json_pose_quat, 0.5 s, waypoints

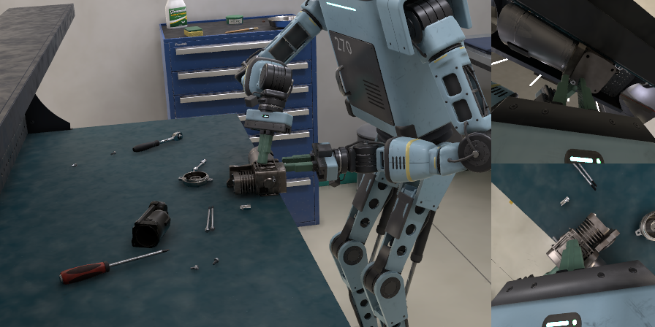R 415 122 91, 32 30 -90, 70 -71 2, 0. L 345 112 62, 97 -24 1, 23 94 -26, 19. Base. Camera 976 1715 697, -29 -89 -34, -94 32 -5
{"right": {"position": [0.415, 0.122, 0.091], "rotation": [0.078, -0.900, -0.373, -0.211], "gripper": 0.000}, "left": {"position": [0.345, 0.112, 0.062], "rotation": [0.688, -0.008, 0.704, -0.176], "gripper": 0.019}, "base": [0.000, 0.000, 0.000]}

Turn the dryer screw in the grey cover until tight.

{"right": {"position": [0.416, 0.121, 0.081], "rotation": [0.075, -0.902, -0.373, -0.204]}, "left": {"position": [0.346, 0.113, 0.061], "rotation": [0.670, 0.380, 0.596, 0.226], "gripper": 0.000}, "base": [0.001, 0.001, 0.000]}
